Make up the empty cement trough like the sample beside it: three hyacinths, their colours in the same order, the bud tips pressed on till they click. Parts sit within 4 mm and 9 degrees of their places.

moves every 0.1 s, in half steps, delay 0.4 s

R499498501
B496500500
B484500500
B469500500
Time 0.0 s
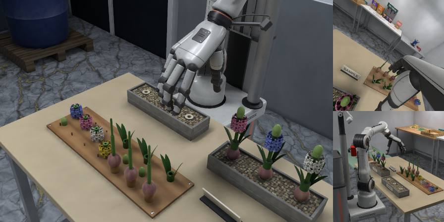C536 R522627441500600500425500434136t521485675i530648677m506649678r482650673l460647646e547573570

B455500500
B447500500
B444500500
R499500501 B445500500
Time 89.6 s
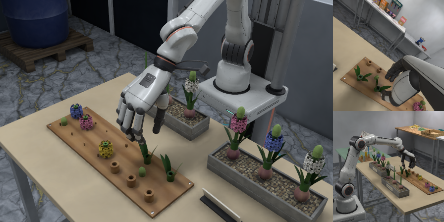C536 R490661442500600501430501429042t521535677i530598678m506598678r482599673l461601655e561580558

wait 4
R501496504
hold
hold
hold
R501506499
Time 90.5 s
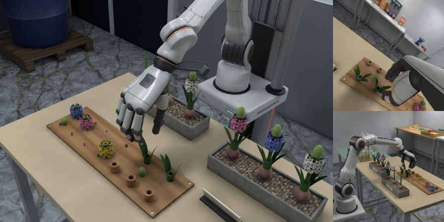C536 R489661442500600500430500429042t521535677i530598678m506598678r482599673l461601655e561580557

R501516496
R503532497
R501546499t500504500i500497500m500497500r500497500l500497500
R501552501t500506500i500495500m500495500r500495500l500495500
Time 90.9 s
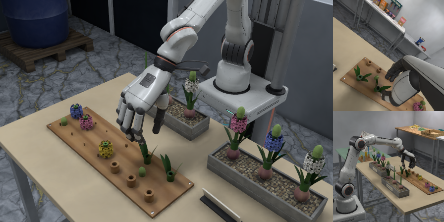C536 R490661442500600500430500429042t521535677i530598678m506598678r482599673l461601655e561580558

R500554503t500506500i500495500m500495500r500495500l500495500
R501548504t500501500i500499500m500499500r500496500l500496500
R501542504t500505499i500497500m500499500
R500530503t500501500i500498500m500498500
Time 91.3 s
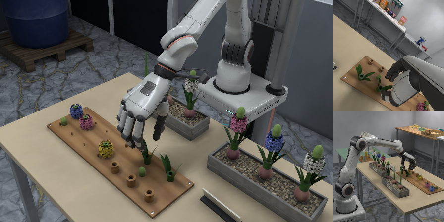C536 R490668441500600500430500429041t521536677i530597678m506598678r482598673l461601655e560581556

R499518501t500502500m500499500r500495500l500496500
R500508503i500498500m500498500r500497500l500497500
R500504503t500504500i500495500m500495500r500494500l500494500
Rt500504500i500495500r500495500l500494500
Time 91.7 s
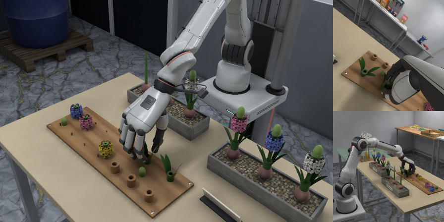C536 R490679441500600500430500429031t521541677i530593678m506594678r482593673l461595655e558582553

R500498503t500504500i500495500m500495500r500494500l500494500
Rt500504500i500495500m500495500r500494500l500494500
Rt500504500i500494500m500495500r500494500l500494500
Rt500501500i500499500m500499500r500497500l500498500
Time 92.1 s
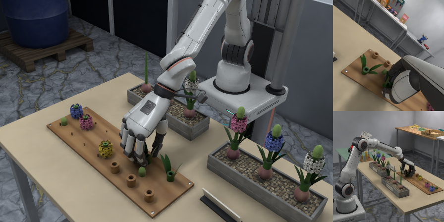C536 R490683441500600500430500429025t522544677i530589678m506591678r482588673l461591655e558583553

Rt500504499i500498499m500499499
Rt500508497i499496498
Rt501510497i499495498m500497499
R500496503
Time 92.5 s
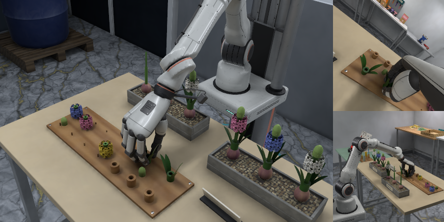C536 R490683441500600500430500429016t522547677i530584679m506585678r482581673l461583655e558583553

R500486503i500494498m500496498r500499500l500499500
R500474503t501509498
R501454504
R502438510m500497499
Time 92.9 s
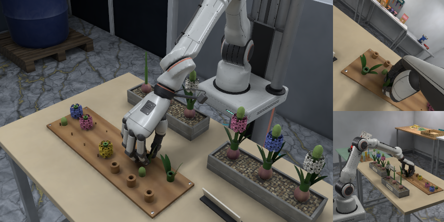C536 R490683441500600500430500429014t521549676i530583678m506585678r482579673l460582655e558583553

R503422528500502500500
R506414548500504500500
R508418564501506499500
R509426571501506499500
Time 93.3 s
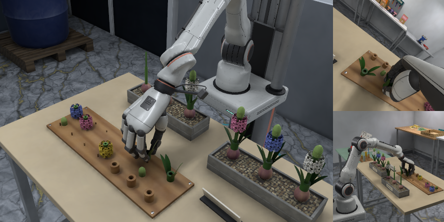C536 R490677441500600500430500429013t521549676i530583678m506584677r482578673l460582655e559582554

R509432576501506499500
R510434582501508499500
R511438586501508499500
R512442588501508499500
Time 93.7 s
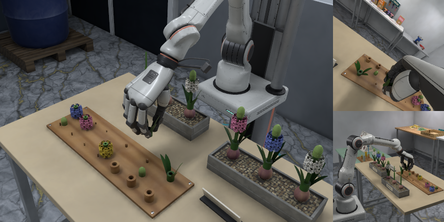C536 R491662449499600500428499431012t521550676i530583678m506584678r482578673l460581655e564577565

R512444588503506500500
R512446588503506500500
R512448590504506499500
R512452590503506497500
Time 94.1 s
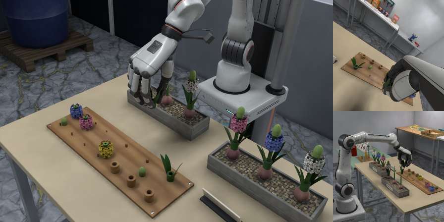C536 R493646468500600499424499435012t521550676i530582678m506584678r482578673l460581655e573573580

R510458579501506499500
R509466568
R506478548
R503488528504500499500
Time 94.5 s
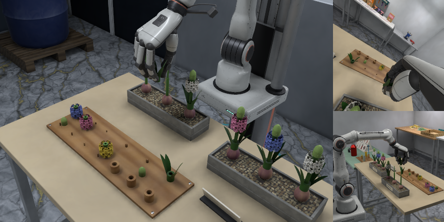C536 R496634487499600499421499439012t521550676i530582678m506584678r482578673l460581655e583572594

R500494514
hold
hold
hold
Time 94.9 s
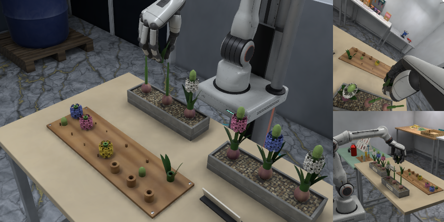C536 R498626501500600498419499441012t521550676i530582678m506584678r482578673l460581655e591574602

hold
hold
hold
hold
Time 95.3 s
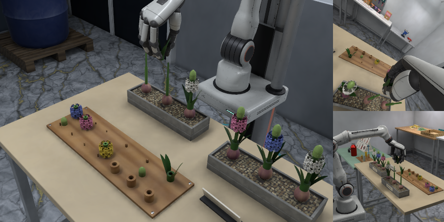C536 R498625503500600500419500441012t521550676i530582678m506584678r482578673l460581655e591574602

hold
R499500501
hold
R500500500
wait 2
R509500508
R520502514
R530508518
R531514519
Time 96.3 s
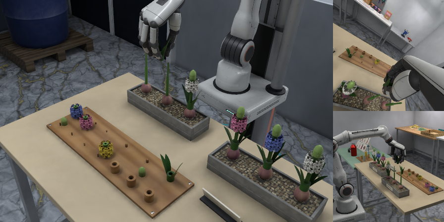C536 R498626503500600500419500441012t521550676i530582678m506584678r482578673l460581655e591574602

R520518514
R507520504
R500522500
R500524500
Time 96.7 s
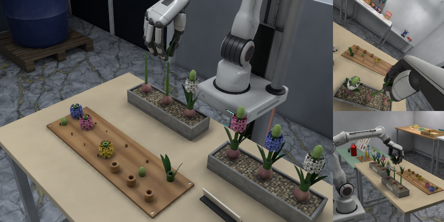C536 R503627506500600500419500441012t521550676i530582678m506584678r482578673l460581655e594575605

R500538503
R499552501
R499556501
R501554501
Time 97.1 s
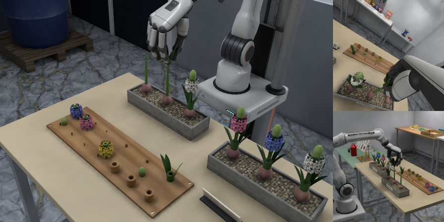C536 R505632507500600500419500441012t521550676i530582678m506584678r482578673l460581655e596576608

R501552501
R501554501
R499558501
R499560501
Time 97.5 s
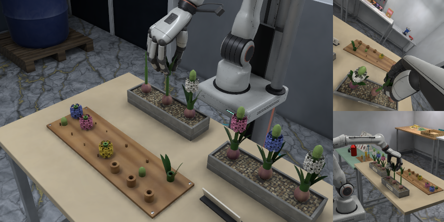C536 R505643507500600500419501441012t521550676i530582678m506584678r482578673l460581655e596576608

R501550501
R501536501
R499522501
R499514501
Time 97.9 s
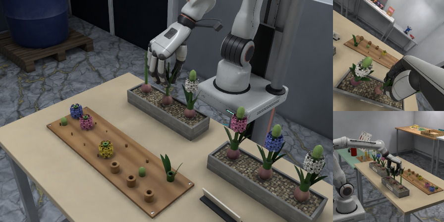C536 R505656507501600500419501441012t521550676i530582678m506584678r482578673l460581655e595576607

Rt501510497l501499500
R501502501
hold
hold
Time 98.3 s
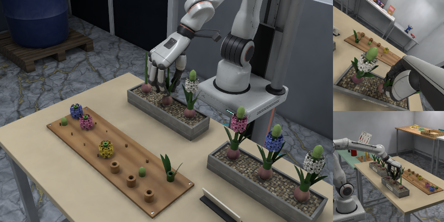C536 R505663507500600500419501441013t521549677i530583678m506585678r482578673l460581655e594575606

Rt501507498i500496499m500497499
R500500503t500503500i500499500m500499500
Rt500499500i500501500m500501500r500501500l500501500
Rt500499500i500501500m500501500r500502500l500502500
R500500500t500498500i500502500m500502500r500503500l500503500
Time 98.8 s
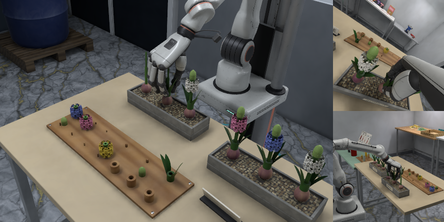C536 R505663507500600500419500442013t521549676i530583678m506585678r482578673l461580655e594575606

Rt500498500i500502500m500502500r500503500l500503500
Rt500494500i500506500m500505500r500507500l500507500
R499498501t500490500i500510500m500509500r500516500l500511500
Rr500513500l501511500
